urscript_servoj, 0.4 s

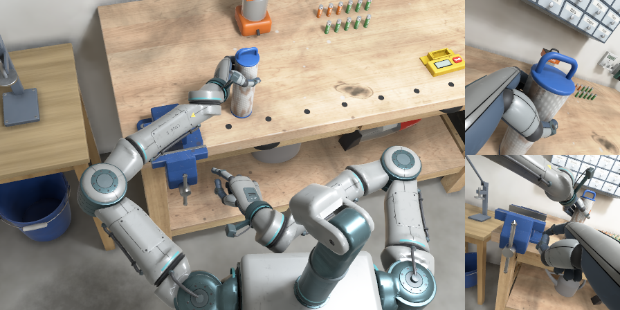R joints 88 16 91 138 -114 -117 158, 353 151 971, 29 46 -84, 94 5 35, 0, tips 33 78 94, 29 110 116, 6 29 74, -8 26 69, -19 29 64. L joints 111 48 66 97 -124 -22 134, 692 58 1039, 32 -83 -46, -94 -35 -3, 45, tips 15 -15 122, 21 -77 123, 4 -74 123, -13 -78 119, -27 -77 107. Torso joints 737. Camera -245 218 2124, 53 -8 -85, -5 -100 6
servoj([1.5304, 0.2732, 1.5889, 2.4021, -1.9934, -2.0507, 2.7655]) # right
rq_move(255) # right
set_thumb([0.033, 0.078, 0.094]) # right
set_index([0.029, 0.110, 0.116]) # right
set_middle([0.006, 0.029, 0.074]) # right
set_ring([-0.008, 0.026, 0.069]) # right
set_little([-0.019, 0.029, 0.064]) # right
servoj([1.9430, 0.8319, 1.1562, 1.6904, -2.1586, -0.3919, 2.3338]) # left
rq_move(132) # left
set_thumb([0.015, -0.015, 0.122]) # left
set_index([0.021, -0.077, 0.123]) # left
set_middle([0.004, -0.074, 0.123]) # left
set_ring([-0.013, -0.078, 0.119]) # left
set_little([-0.027, -0.077, 0.107]) # left
set_torso([0.737])

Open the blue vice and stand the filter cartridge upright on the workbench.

set_thumb([0.033, 0.078, 0.095]) # right
set_ring([-0.008, 0.026, 0.068]) # right
set_little([-0.018, 0.029, 0.064]) # right
servoj([1.9440, 0.8313, 1.1548, 1.6895, -2.1556, -0.3913, 2.3322]) # left
rq_move(118) # left
set_thumb([0.016, -0.012, 0.122]) # left
set_index([0.021, -0.081, 0.123]) # left
set_middle([0.004, -0.077, 0.123]) # left
set_ring([-0.013, -0.081, 0.119]) # left
set_little([-0.027, -0.081, 0.106]) # left
